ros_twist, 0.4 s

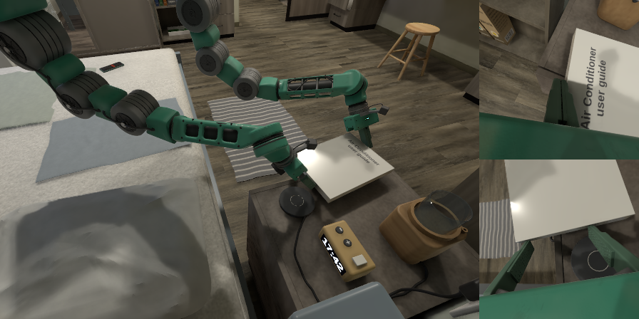R 533 261 115, 10 57 -81, 99 -16 0, 104. L 596 550 102, 68 -10 -73, -15 -99 -1, 0. Base. Camera 801 -165 681, -56 39 -73, 58 81 -1

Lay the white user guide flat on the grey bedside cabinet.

right_twist: {linear: {x: 0.000, y: 0.000, z: 0.000}, angular: {x: 0.00, y: 0.00, z: 0.00}}
right_gripper: {position: 0.104}
left_twist: {linear: {x: 0.000, y: 0.000, z: 0.000}, angular: {x: 0.00, y: 0.00, z: 0.00}}
left_gripper: {position: 0.000}
cmd_vel: {linear: {x: -0.004, y: 0.001}, angular: {z: 0.001}}
